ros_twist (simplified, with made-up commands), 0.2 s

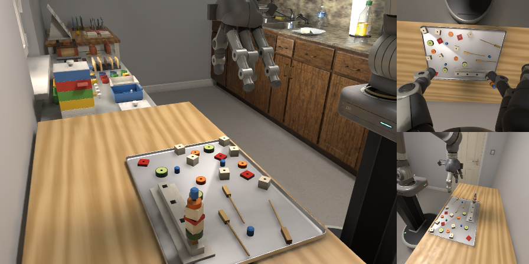R 543 -43 322, 0 0 -100, 0 100 0, 122, tips 0 -76 176, 30 125 157, 0 70 178, -30 125 157. Base. Camera 888 595 519, -34 -83 -44, -93 37 1

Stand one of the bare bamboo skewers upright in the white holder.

twist: {linear: {x: 0.000, y: 0.000, z: 0.000}, angular: {x: 0.00, y: 0.00, z: 0.00}}
gripper: {position: 0.105}
thumb: {thumb_x: 0.000, thumb_y: 0.021, thumb_z: 0.000}
index: {index_x: 0.000, index_y: 0.000, index_z: 0.000}
middle: {middle_x: 0.000, middle_y: -0.037, middle_z: -0.001}
ring: {ring_x: 0.000, ring_y: 0.000, ring_z: 0.000}
cmd_vel: {linear: {x: 0.000, y: 0.000}, angular: {z: 0.00}}
